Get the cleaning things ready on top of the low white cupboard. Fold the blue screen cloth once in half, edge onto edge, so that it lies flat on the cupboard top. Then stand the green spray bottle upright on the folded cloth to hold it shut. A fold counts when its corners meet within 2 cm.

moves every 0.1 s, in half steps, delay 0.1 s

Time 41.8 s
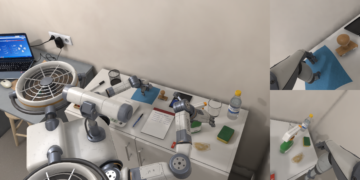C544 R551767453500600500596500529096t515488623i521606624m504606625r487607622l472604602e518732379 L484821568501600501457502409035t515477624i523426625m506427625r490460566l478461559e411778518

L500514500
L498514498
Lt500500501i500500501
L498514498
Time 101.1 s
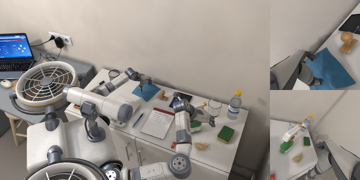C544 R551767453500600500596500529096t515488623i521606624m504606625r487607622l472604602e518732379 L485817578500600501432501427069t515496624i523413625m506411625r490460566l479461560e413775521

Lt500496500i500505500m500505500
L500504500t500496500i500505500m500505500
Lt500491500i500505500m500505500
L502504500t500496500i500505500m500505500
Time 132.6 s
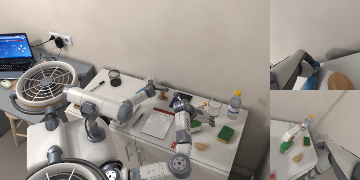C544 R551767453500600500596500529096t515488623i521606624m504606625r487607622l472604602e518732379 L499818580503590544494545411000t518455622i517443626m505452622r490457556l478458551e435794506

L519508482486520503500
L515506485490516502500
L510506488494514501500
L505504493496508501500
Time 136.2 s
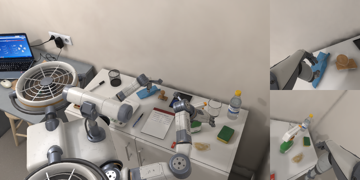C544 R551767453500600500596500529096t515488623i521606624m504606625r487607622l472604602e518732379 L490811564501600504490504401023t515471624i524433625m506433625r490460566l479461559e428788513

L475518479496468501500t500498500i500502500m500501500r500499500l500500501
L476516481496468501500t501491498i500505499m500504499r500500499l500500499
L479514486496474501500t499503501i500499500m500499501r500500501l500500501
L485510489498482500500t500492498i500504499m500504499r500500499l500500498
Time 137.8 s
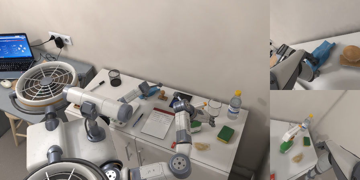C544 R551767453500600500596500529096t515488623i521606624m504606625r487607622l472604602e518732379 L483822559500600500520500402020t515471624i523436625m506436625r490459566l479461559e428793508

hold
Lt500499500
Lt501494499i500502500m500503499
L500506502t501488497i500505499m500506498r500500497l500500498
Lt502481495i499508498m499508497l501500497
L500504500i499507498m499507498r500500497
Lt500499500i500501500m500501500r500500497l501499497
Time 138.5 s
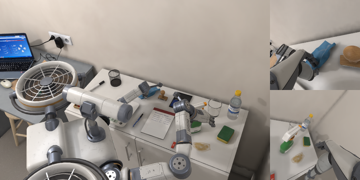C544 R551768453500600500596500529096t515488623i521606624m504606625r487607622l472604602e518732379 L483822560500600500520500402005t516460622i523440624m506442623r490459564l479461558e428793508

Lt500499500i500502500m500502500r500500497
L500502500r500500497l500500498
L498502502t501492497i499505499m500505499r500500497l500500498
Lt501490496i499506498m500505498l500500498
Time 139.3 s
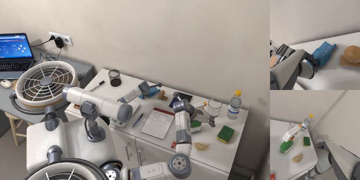C544 R551767453500600500596500529096t515488623i521606624m504606625r487607622l472604602e518732379 L483822560500600500520500402000t516456621i523444624m507446623r490459557l479459552e428793508

Lt503475487i497514494m499513494r499499499
Ll500499499
Li498515494r500499499
L498498500500498502500t503474487
L500492500504498501500m497513493
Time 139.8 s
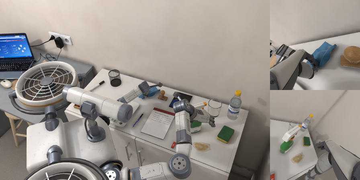C544 R551767453500600500596500529096t515488623i521606624m504606625r487607622l472604602e518732379 L483822560500600500520500402000t516456622i523444624m508447624r490458556l478458551e428793508

L500484500509500502500t503474486
L498480502513502503500t502473486i496516494m496514493
L499478504515500503500i496516493
L499478504515500503500i496517493
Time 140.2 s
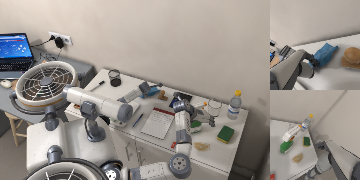C544 R551767453500600500596500529096t515488623i521606624m504606625r487607622l472604602e518732379 L483819560498600506520506402000t517456622i524444625m509446624r490457556l478458551e428793508

L498482502513500501500t503472485m496515492
L498490502509500502500
hold
hold
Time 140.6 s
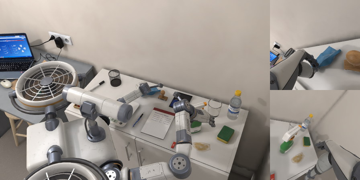C544 R551767453500600500596500529096t515488623i521606624m504606625r487607622l472604602e518732379 L483816561497599515520516403000t516456623i522444625m507447624r490457556l478458551e427792509

hold
L496492503508502500500
L495482505519504502500
L494478509526504505500
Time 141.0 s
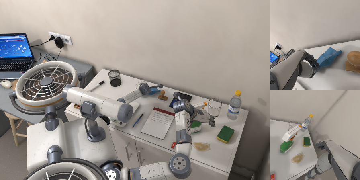C544 R551767453500600500596500529096t515488623i521606624m504606625r487607622l472604602e518732379 L482814562496598520519520404000t516456622i522444625m506448624r490457556l478458551e427792509

L494476511526504505500
L494476511526506505500
L494480511524506505500
L496488509517502503500
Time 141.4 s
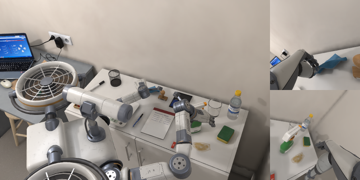C544 R551767453500600500596500529096t515488623i521606624m504606625r487607622l472604602e518732379 L481809565494592538514539409000t516456623i522444625m506448624r490457556l478458551e423791510

L499494506511500502500
L500498502506500501500i498518492
hold
hold
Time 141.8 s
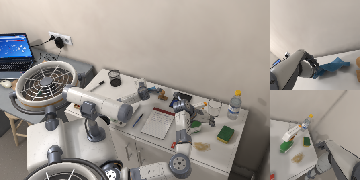C544 R551767453500600500596500529096t515488623i521606624m504606625r487607622l472604602e518732379 L480808567493589545514546412000t516456623i522444625m506448624r490457556l478458551e421791510

hold
hold
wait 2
L495492507
L493482514
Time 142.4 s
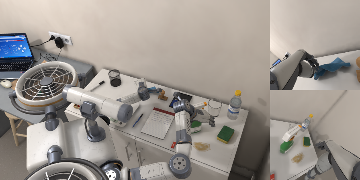C544 R551767453500600500596500529096t515488623i521606624m504606625r487607622l472604602e518732379 L480808567493589545514546412000t516456623i523444625m506449624r490457556l478458551e421791510

L493478516502500502500e493484514
L493480518
L495486513502500500500
L497492507
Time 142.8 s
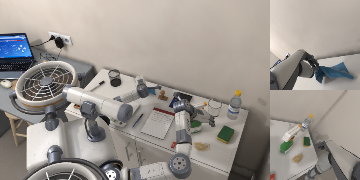C544 R551767453500600500596500529096t515488623i521606624m504606625r487607622l472604602e518732379 L479804570493589546513546412000t516456623i523444625m506449624r490457556l478458551e420788512

hold
hold
L500500502
hold
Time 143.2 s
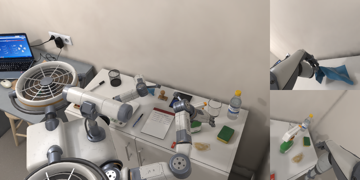C544 R551768453500600500596500529096t515488623i521606624m504606625r487607622l472604602e518732379 L478803571493588546514547413000t516456623i523444625m506449624r490457556l478458551e420788513

L500500502500502500500
L502500508498516500500
L504500518496530501500
L507500523496536501500
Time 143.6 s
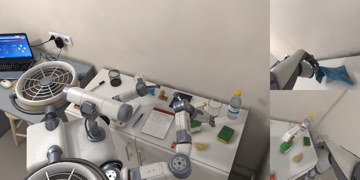C544 R551768453500600500596500529096t515488623i521606624m504606625r487607622l472604602e518732379 L479803572495589546509546412000t516456623i523444625m506449624r490457556l478458551e418787513

L511500524496538501500
L508502521496538501500t504473485
L503504514498536498500
L494508501504532497500
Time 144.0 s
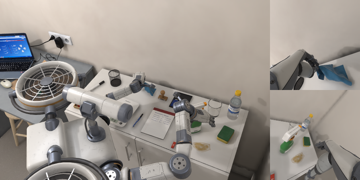C544 R551768453500600500596500529096t515488623i521606624m504606625r487607622l472604602e519732379 L481803577507590543485544411000t516455622i523444625m506452622r490457556l478458551e409783514

L484510491507526496500
L478514484507512496500
L477518478507500496500
L480520472508488498500
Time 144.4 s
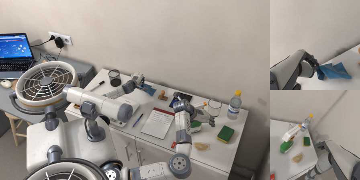C544 R551767453500600500596500529096t515488623i521606624m504606625r487607622l472604602e519732379 L478805576516588545470548417000t516454622i523444626m506453622r490457556l478458551e399783510

L482520465506480499500
L490520461506476499500e515534476
L496520462504472499500e525532481
L501518467502474500500
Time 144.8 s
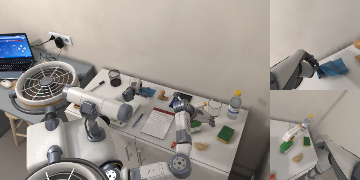C544 R551768453500600500596500529096t515488623i521606624m504606625r487607622l472604602e518732379 L474809569511585551481552417000t516454622i523444626m506453622r490457556l478458551e399790503

L504514471502478500500
L503508483500486500500
hold
hold
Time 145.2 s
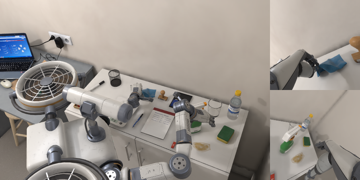C544 R551767453500600500596500529096t515488623i521606624m504606625r487607622l472604602e518732379 L474812563504585553495553415000t516454622i523444626m506453622r490457556l478458551e406796500

L500500500
L500504498
L498510492498498500500
L498518488494496501500
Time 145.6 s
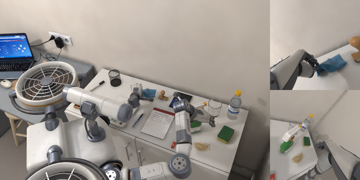C544 R551768453500600500596500529096t515488623i521606624m504606625r487607622l472604602e518732379 L474812562503585553495553415000t516454622i523444626m506453622r490457556l478458551e406796500

L496522489490498500500
L492524491486500501500
L491524496484500501500
L494520499482500502500
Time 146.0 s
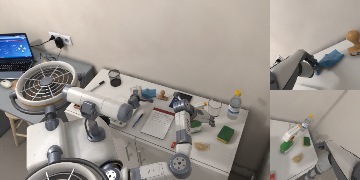C544 R551767453500600500596500529096t515488623i521606624m504606625r487607622l472604602e518732379 L473817560502589545496545411000t516454622i523443626m506453622r490457556l478458551e406797498

L496516499484500501500
L496510501488500501500t503475487i497517493m499508495
L498504502492500500500t501487494i499511496m500501498r500501504l500500502
L498498502492498500500t499506501i500499499m501490502r500502508l501503505
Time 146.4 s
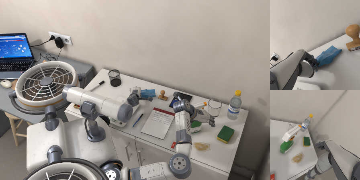C544 R551767453500600500596500529096t515488623i521606624m504606625r487607622l472604602e518732379 L472821560502593536496536407000t517454622i523443626m507452622r490457556l478458551e406797499

L498494502488498501500t498514503i500495500m500486503r500501506l501503507
L495486503480500502500t498519503i499492500m501485504e506488521
L491476506474500501500t499515502m499491502r500500502l500500504e510482529
L488466509470500502500i500495500m499494500r500500502l500500502
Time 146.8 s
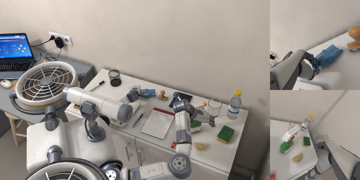C544 R551768453500600500596500529096t515488623i521606624m504606625r487607622l472604602e518732379 L471819560501597524496524403015t515468625i523437626m507438625r490459563l479461558e407796501

L486464509470502502500t500502500r500500502
L484466510474504501500r500500502
L488476509480504500500r500501501
L491486508488504501500r500501501
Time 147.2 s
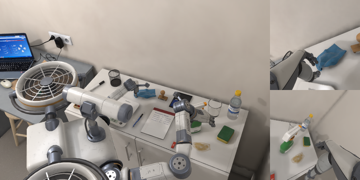C544 R551767453500600500596500529096t515488623i521606624m504606625r487607622l472604602e518732379 L468812561500600504494504400023t515472625i523434626m506434625r490459565l478461559e410791507

L496494503
hold
L500500500500500500500
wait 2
L498512502500502500500t500498500i500502500m500502500
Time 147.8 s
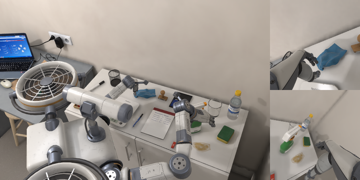C544 R551767453500600500596500529096t515488623i521606624m504606625r487607622l472604602e518732379 L467811561500600500492500400023t515472625i523434626m506434625r490460566l478461559e410790509

L496526503500506500500i500501500m501500500
L495538503500508500500t501493498i500503499m500502499r500500499
L496542503500508500500t500499500i500501500m500501500r500499500
L498538500r500500501
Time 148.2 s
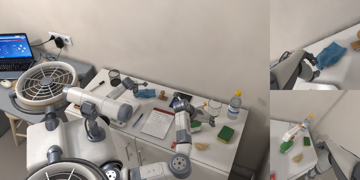C544 R551767453500600500596500529096t515488623i521606624m504606625r487607622l472604602e518732379 L467815562500600500489500401019t515470624i523436625m507435625r490460566l478461559e409791507

L498528500500502500500r500500501
L500520500t500501500
L500514500
hold
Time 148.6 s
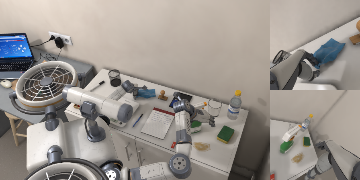C544 R551767453500600500596500529096t515488623i521606624m504606625r487607622l472604602e518732379 L466822562500600500486500401019t515470625i523436625m506436625r490460566l479461559e407793504

hold
Lt500499500
Lt501494498i500502499m500502499r500500499
Lt501488497i500505499m500505499r500500497l500499498
Lt502479493i499510497m500509496l501500497
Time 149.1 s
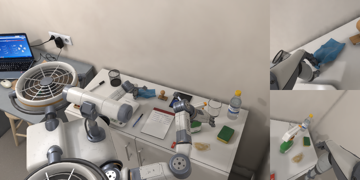C544 R551767453500600500596500529096t515488623i521606624m504606625r487607622l472604602e518732379 L466822562500600501486501401018t515470624i523437625m506436625r490460566l479461559e407793504

Lt503473488i498513495m499513494r500500497l501500497
Lt502480491i498511496r500500497l501499498
L500504498t502487495i499508498m500504499r500500497l501499498
Lt503485494i499511497m500505499r500500497l500500498
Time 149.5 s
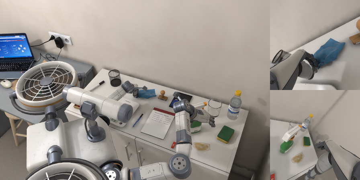C544 R551767453500600500596500529096t515488623i521606624m504606625r487607622l472604602e518732379 L466822562500600500486500401000t515453619i523443623m505447620r490460562l479460556e407793504

Lt503486493r500500497l500500498
Lt503486494i498511496m500506498l500500498
Lt502488495r500499497l500499498
Lt503486494i497510496m500507497l500499498
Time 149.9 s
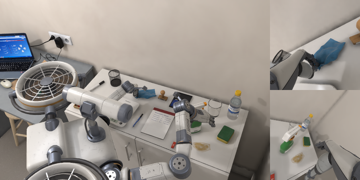C544 R551767453500600500596500529096t515488623i521606624m504606625r487607622l472604602e518732379 L466822562500600501486501401000t515451619i524445624m506447622r490460559l479460554e407793504

Lt504481490i497513495m499510496
L500504498t504480489i497514495m499511495r499499499l500499499
hold
Lt504480489i498514494r500499499
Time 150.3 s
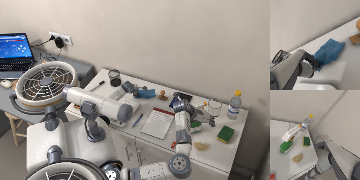C544 R551767453500600500596500529096t515488623i521606624m504606625r487607622l472604602e518732379 L466822562500600501486501401000t515450620i523446624m506448623r490459557l478459552e407793504

L500500498500500500500m499511495r500498499
L500494498504500501500
L500484498508500500500t503479488i495513494m498512494
L500476500512500498500
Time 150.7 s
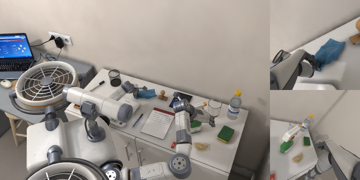C544 R551768453500600500596500529096t515488623i521606624m504606625r487607622l472604602e518732379 L466822562500600502486502401000t516450620i525448624m507448623r490457556l478458551e407793504

L501472504516500497500t503480489
L501472506520500498500i497514494m502506497e485496497
L503478504520500498500
L503484504516500497500
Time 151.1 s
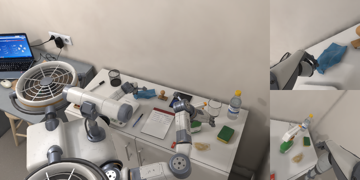C544 R551767453500600500596500529096t515488623i521606624m504606625r487607622l472604602e518732379 L466816563502599513487513402000t514446618i523447624m503453621r490457556l478458551e405793503

L500490502i496513494m502506496
L500496502502500500500t504489493i496510495m502505497r500499499l500499499
Lt501496498i498507498m501502500r500499498l500499498
Lt499503501i499503500m500494505
